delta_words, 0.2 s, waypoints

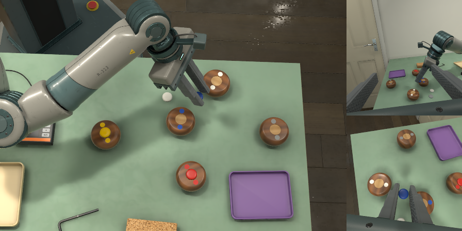R 85 1050 456, 44 87 -20, -41 0 -91, 24. L 168 850 728, -5 15 -99, -100 -4 5, 128. Camera 1130, 2 93 36, 100 -2 0

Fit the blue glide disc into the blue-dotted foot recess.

R left 39 down 18 near 45 cw 2 close 3 L right 0 tipaway 0
